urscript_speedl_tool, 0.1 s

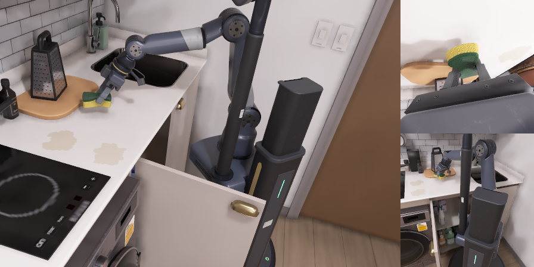R -273 593 1068, -51 85 -14, 27 0 -96, 39. Camera 1123, 8 54 84, 99 -15 0

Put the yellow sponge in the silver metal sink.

speedl(in_tool([0.158, -0.147, -0.098, 0.13, -0.01, 0.22]), a=5)
rq_move(170)
